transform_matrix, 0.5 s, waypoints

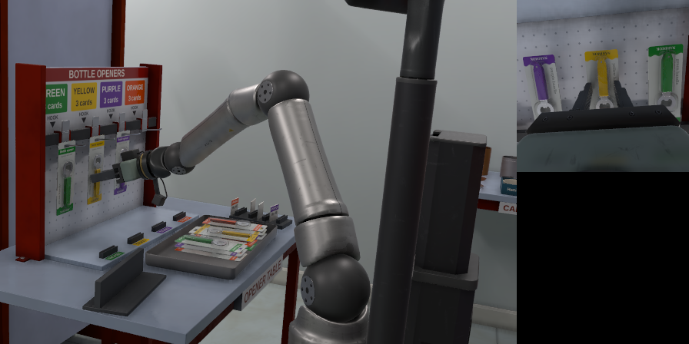R 703 -301 941, 95 1 -32, -1 100 -1, 40. Base. Camera -153 1003 1279, 32 -93 -19, -94 -34 7
matrix: -0.320 -0.012 0.947 0.703 -0.015 1.000 0.008 -0.301 -0.947 -0.012 -0.320 0.941; gripper: 0.040
base: 0.000 0.000 0.000

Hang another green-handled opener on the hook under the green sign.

matrix: -0.320 -0.012 0.947 0.686 -0.015 1.000 0.008 -0.301 -0.947 -0.012 -0.320 0.941
